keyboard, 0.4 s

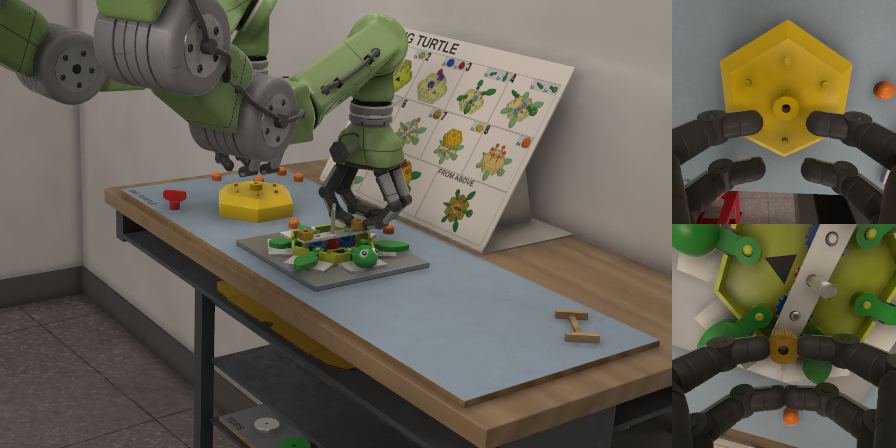R 64 480 1448, 0 100 0, -86 1 52, 14, tips 19 -15 130, 18 15 130, -18 6 126, -18 -7 126. L -116 452 1593, 1 100 -1, 60 -1 -80, 27, tips 19 21 131, 18 -21 131, -18 -20 130, -18 20 130. Base. Camera 522, 2 31 95, 100 -5 0

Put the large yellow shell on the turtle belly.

R> d7 f1 s14 e52 x14 thumb 0 -1 2 index 0 1 2 middle 0 2 2 ring 0 -2 2 L> x1
